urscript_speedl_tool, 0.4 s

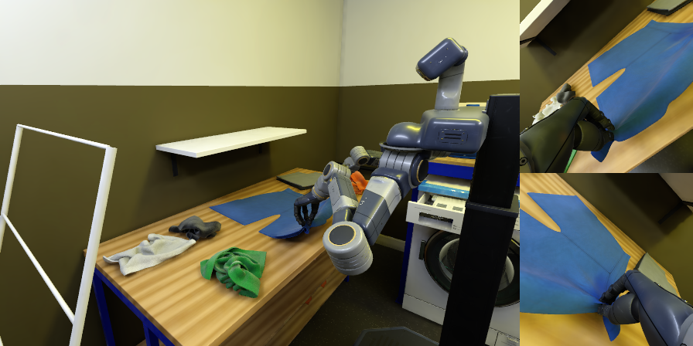R 341 483 1253, 1 100 -1, -75 1 66, 0, tips 16 39 125, 21 53 127, 6 54 126, -13 47 122, -28 49 110. L 165 457 923, 0 100 0, 72 0 -70, 0, tips 14 -41 125, 22 -54 127, 3 -53 125, -13 -47 121, -28 -49 109. Base. Camera 1354, -1 28 96, 100 3 0

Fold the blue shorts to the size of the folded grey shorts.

speedl(in_tool([0.003, -0.033, -0.063, 0.07, 0.00, 0.00]), a=5) # right
rq_move(255) # right
set_thumb([0.000, 0.000, 0.000]) # right
set_index([0.000, 0.000, 0.000]) # right
set_middle([0.000, 0.000, 0.000]) # right
set_ring([0.000, 0.000, 0.000]) # right
set_little([0.000, 0.000, 0.000]) # right
speedl(in_tool([0.005, 0.027, -0.099, -0.06, -0.01, 0.00]), a=5) # left
rq_move(255) # left
set_thumb([0.000, 0.000, 0.000]) # left
set_index([0.000, 0.000, 0.000]) # left
set_middle([0.000, 0.000, 0.000]) # left
set_ring([0.000, 0.000, 0.000]) # left
set_little([0.000, 0.000, 0.000]) # left
set_base([0.000, 0.000, 0.000])
